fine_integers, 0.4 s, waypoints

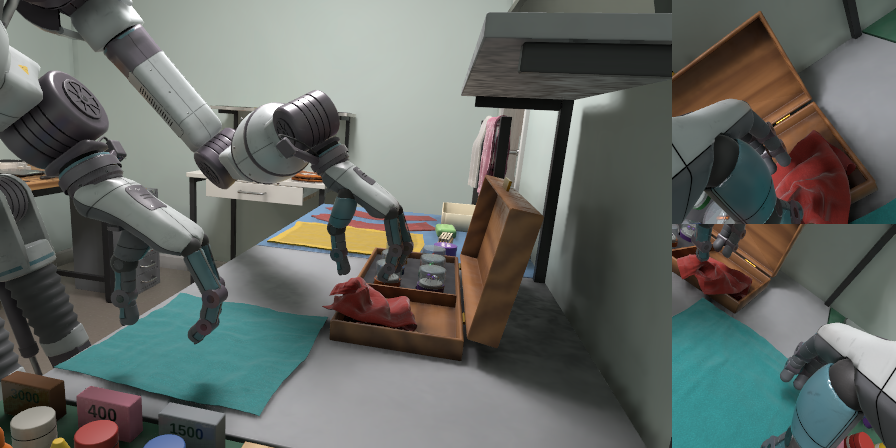R 433 -330 856, 0 1 -100, 99 -15 0, 75, tips 21 11 153, 30 105 155, 6 106 155. L 673 -121 869, 0 -1 -100, -98 18 0, 45, tips 21 -25 153, 30 -90 154, 6 -91 154. Camera 648 -844 1096, -3 98 -22, 100 5 6
43271,-32986,85573,-23734,-20493,-13,7468,2137,1050,15325,2975,10528,15474,575,10590,15459,67342,-12144,86902,20032,-24095,40,4510,2148,-2517,15303,2976,-9044,15448,591,-9089,15413

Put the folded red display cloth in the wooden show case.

43301,-32980,85547,-23734,-20493,-9,7465,2150,1111,15322,2971,10550,15474,578,10611,15462,67295,-12106,87275,20046,-24108,46,4492,2173,-2467,15279,2972,-9052,15446,601,-9127,15402
